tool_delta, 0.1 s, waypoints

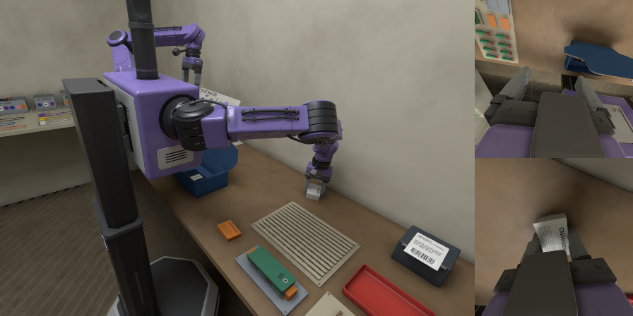R 349 548 780, 0 100 0, 91 0 -40, 51. L -207 200 1079, -11 99 -9, 62 0 -78, 94. Base. Camera 563, 2 46 89, 100 -5 0

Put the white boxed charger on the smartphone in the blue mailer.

R500500457500500500497 L499499499500501500500 B500500500
